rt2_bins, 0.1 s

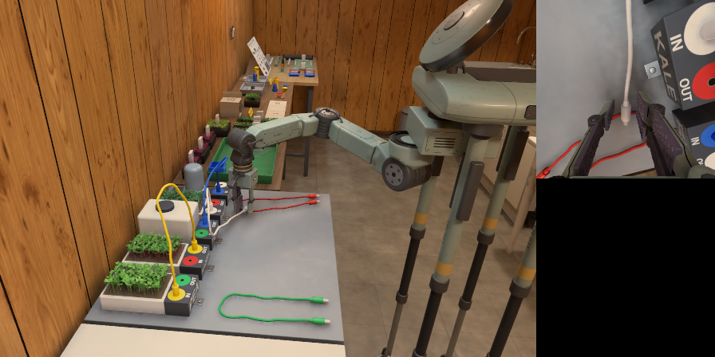R 732 -36 33, -2 -5 -100, 93 -37 0, 33. Base. Camera 560 1157 751, 7 -89 -45, -100 -9 2

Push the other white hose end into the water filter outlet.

0 128 128 127 128 128 128 184 128 128 128
